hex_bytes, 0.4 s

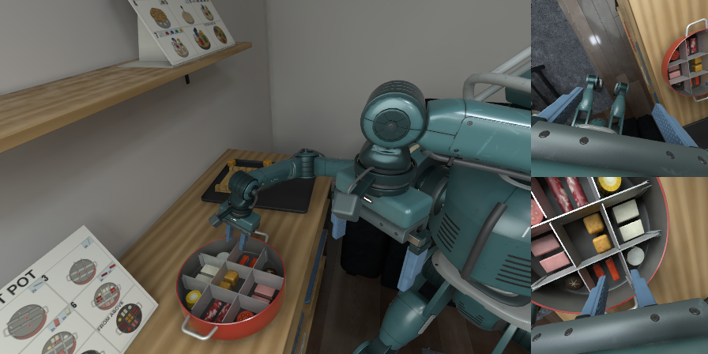R -122 600 636, -21 98 7, -83 -22 51, 36. L 132 323 306, 0 100 0, -54 0 84, 110. Base. Camera 725, -3 52 85, 100 6 0

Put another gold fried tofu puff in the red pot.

3769847F982084AB5EAB3800800800800800800000800800800
